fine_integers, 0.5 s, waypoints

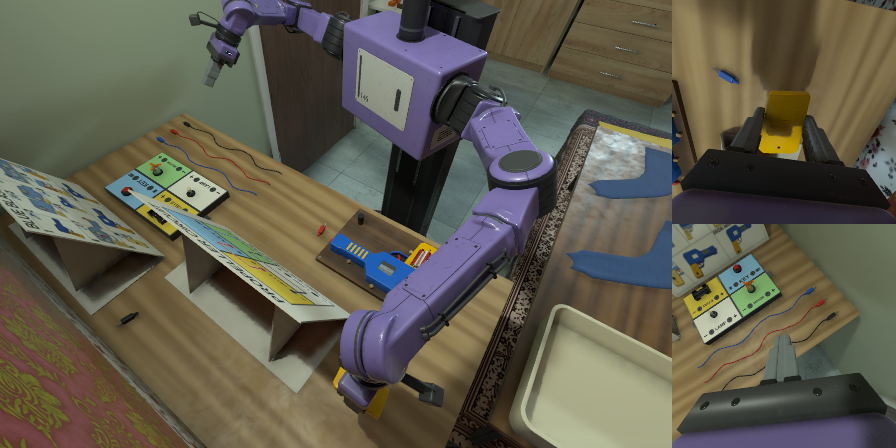R 439 -402 207, 61 -9 -79, -15 -99 0, 0. L 597 492 92, 0 0 -100, 96 27 0, 53. Base. Camera 725 572 707, -39 -50 -78, -79 61 1
43942,-40207,20669,29177,-2220,10013,0,59695,49210,9191,19028,24975,38,5294,0,0,0

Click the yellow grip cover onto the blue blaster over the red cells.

43940,-40204,20671,29180,-2218,10012,13,59716,49182,12500,19053,25003,-13,4135,-12,-2,1
